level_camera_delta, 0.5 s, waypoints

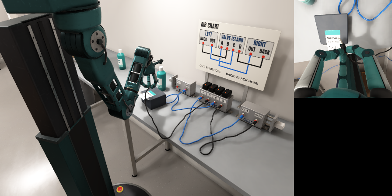R -26 551 957, 6 99 11, -3 11 -99, 4, tips 0 -6 149, 15 9 152, -6 3 148. Base. Camera 1575, -4 55 83, 100 7 0

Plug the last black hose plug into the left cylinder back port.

R608526568500508499527t500524482i462478467m529484472 B500500500
